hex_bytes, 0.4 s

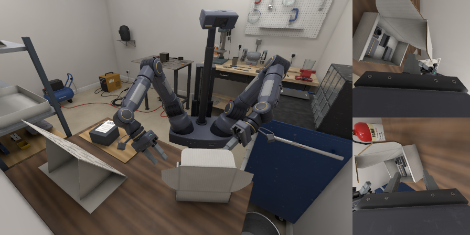R -65 497 462, 62 73 -29, -67 69 29, 56. L 196 435 449, -73 50 -47, -42 -87 -27, 0. Base. Camera 640, 1 53 85, 100 -1 0

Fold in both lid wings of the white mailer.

92F7CE7BB8FA820E254A6AEE61D5CB85581B4F3A2E800800800
